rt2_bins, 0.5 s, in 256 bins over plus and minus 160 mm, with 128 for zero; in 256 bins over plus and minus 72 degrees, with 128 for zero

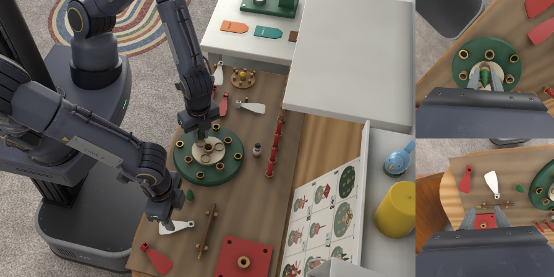R 451 -291 156, 14 0 -99, 0 100 0, 44. L 432 10 78, 0 0 -100, 72 70 0, 23. Base. Camera 672 -711 1106, -17 56 -81, 97 25 -3

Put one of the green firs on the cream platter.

0 128 128 128 128 128 128 153 127 129 117 126 125 128 214 128 128 128
